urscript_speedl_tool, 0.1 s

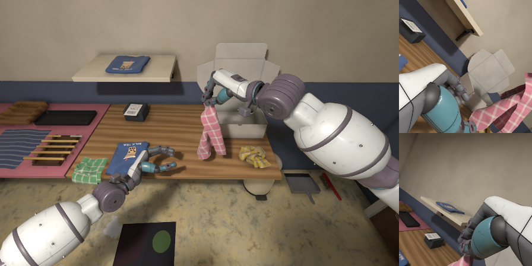R 28 337 530, -48 79 39, -41 -59 70, 0, tips 22 51 154, 30 63 155, 6 60 154. L -117 573 463, 96 12 24, 24 0 -97, 44, tips 21 -26 153, 30 -90 155, 6 -90 154. Base. Head 0 43. Camera 1504, 0 68 73, 100 0 0

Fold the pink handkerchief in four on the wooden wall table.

speedl(in_tool([-0.001, 0.004, -0.015, 0.08, 0.20, -0.17]), a=5) # right
rq_move(255) # right
set_thumb([0.000, 0.000, 0.000]) # right
set_index([0.000, 0.000, 0.000]) # right
set_middle([0.000, 0.000, 0.000]) # right
speedl(in_tool([0.000, -0.027, 0.047, -0.21, 0.13, 0.01]), a=5) # left
rq_move(160) # left
set_thumb([0.000, 0.000, 0.000]) # left
set_index([0.000, 0.000, 0.000]) # left
set_middle([0.000, 0.000, 0.000]) # left
set_base([0.000, 0.000, 0.00])
set_head([0.00, 0.00])
